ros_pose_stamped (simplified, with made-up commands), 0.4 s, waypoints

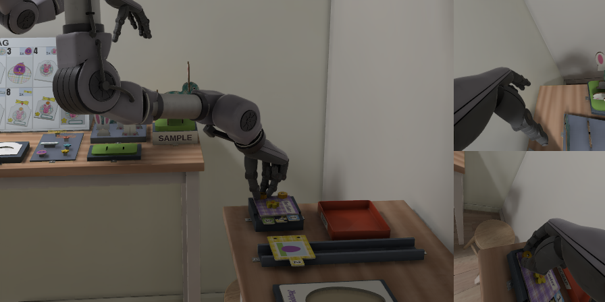R 382 -328 50, -1 0 -100, 99 12 -1, 13, tips 15 34 124, 22 62 126, 5 61 125, -12 41 58, -27 38 53. L 593 425 282, 0 0 -100, -100 0 0, 96, tips 15 12 123, 26 -105 124, 5 -106 125, -16 -106 122, -40 -102 103. Base. Camera -656 -1325 609, 65 69 -31, 73 -68 0
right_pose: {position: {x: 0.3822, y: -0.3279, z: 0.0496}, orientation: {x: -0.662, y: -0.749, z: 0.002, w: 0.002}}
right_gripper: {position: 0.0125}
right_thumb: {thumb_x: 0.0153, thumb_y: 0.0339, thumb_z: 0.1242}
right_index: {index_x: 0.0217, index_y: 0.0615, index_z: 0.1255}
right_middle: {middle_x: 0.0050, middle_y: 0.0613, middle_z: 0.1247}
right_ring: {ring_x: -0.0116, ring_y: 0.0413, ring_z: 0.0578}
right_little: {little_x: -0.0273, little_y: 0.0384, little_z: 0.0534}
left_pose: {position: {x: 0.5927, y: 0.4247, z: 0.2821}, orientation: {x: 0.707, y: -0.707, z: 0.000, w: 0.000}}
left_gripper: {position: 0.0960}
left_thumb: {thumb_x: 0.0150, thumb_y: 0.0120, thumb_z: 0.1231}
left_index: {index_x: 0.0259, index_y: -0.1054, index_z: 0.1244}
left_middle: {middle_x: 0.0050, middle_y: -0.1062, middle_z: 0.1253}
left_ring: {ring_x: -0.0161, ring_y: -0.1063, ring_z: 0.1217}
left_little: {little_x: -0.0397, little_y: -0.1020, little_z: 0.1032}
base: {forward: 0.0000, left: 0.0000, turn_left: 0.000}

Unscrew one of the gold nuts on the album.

right_pose: {position: {x: 0.3824, y: -0.3295, z: 0.0505}, orientation: {x: -0.278, y: -0.961, z: -0.003, w: 0.002}}
right_gripper: {position: 0.0000}
right_thumb: {thumb_x: 0.0161, thumb_y: 0.0459, thumb_z: 0.1203}
right_index: {index_x: 0.0207, index_y: 0.0542, index_z: 0.1234}
right_middle: {middle_x: 0.0050, middle_y: 0.0564, middle_z: 0.1228}
right_ring: {ring_x: -0.0116, ring_y: 0.0420, ring_z: 0.0562}
right_little: {little_x: -0.0273, little_y: 0.0391, little_z: 0.0515}
left_pose: {position: {x: 0.5927, y: 0.4244, z: 0.2820}, orientation: {x: 0.707, y: -0.707, z: 0.000, w: 0.000}}
base: {forward: 0.0000, left: -0.0001, turn_left: 0.000}
